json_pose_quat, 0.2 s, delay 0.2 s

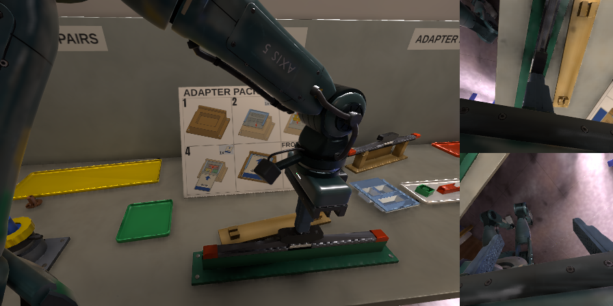R 285 -304 260, 0 0 -100, 0 -100 0, 110. L 395 22 99, 0 -1 -100, 86 50 0, 0. Base. Head 24 29. Camera 112 37 384, 80 36 -49, 41 -91 0
{"right": {"position": [0.285, -0.304, 0.260], "rotation": [0.000, -1.000, 0.001, 0.000], "gripper": 0.110}, "left": {"position": [0.395, 0.022, 0.099], "rotation": [0.002, 0.498, 0.867, -0.003], "gripper": 0.000}, "base": [0.000, 0.000, 0.000], "head": [0.420, 0.508]}

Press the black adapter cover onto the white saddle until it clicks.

{"left": {"position": [0.394, 0.022, 0.082]}}
